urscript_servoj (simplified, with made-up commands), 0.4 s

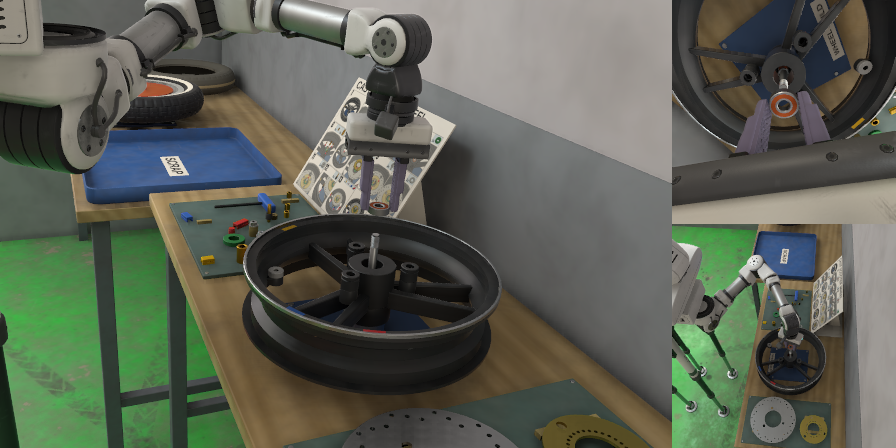R joints -54 109 84 117 70 87 45, 660 -48 211, 0 0 -100, -95 31 1, 31. Torso joints 649. Base. Camera 249 -801 541, 38 83 -40, 92 -38 8
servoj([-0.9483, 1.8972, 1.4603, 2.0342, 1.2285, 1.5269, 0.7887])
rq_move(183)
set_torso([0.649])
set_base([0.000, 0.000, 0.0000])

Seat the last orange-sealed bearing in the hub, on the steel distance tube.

servoj([-0.9410, 1.8602, 1.5241, 2.0597, 1.2915, 1.4816, 0.7722])
rq_move(254)
set_base([0.000, 0.000, 0.0001])
